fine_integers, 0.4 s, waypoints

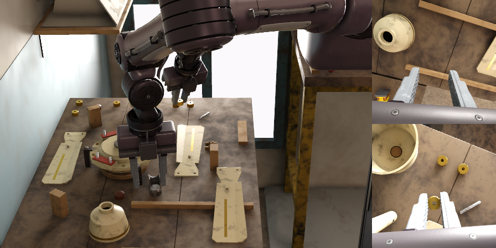R 416 -329 65, 20 -36 -91, -88 -48 0, 18. L 440 166 143, 0 0 -100, -98 -19 0, 42. Base. Camera 286 1169 861, 7 -86 -50, -100 -6 -3
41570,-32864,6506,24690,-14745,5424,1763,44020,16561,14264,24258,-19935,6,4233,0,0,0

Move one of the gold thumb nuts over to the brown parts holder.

42211,-34470,3837,24828,-14359,5490,1019,44092,16587,14198,24251,-19924,18,4233,3,15,-1
